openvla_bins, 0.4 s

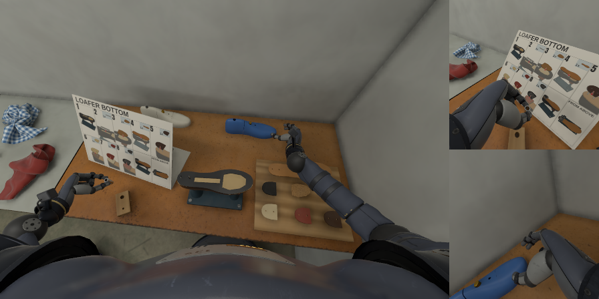R 246 -83 813, -46 -34 82, 84 -46 28, 60, tips 15 9 124, 24 85 126, 7 85 125, -10 40 66, -21 39 60. L -412 107 628, 56 -1 83, 61 69 -40, 2, tips 15 -34 124, 16 -57 125, 7 -45 63, -10 -42 56, -22 -42 51. Base. Camera 745, 0 -51 -86

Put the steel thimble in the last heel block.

128 128 128 128 128 128 161 128 128 128 128 128 128 128 128 128 128 128 128 128 128 128 140 65 86 136 143 128 0 128 128 128 128 128 128 128 128 128 128 128 128 128 128 128 128 128 128
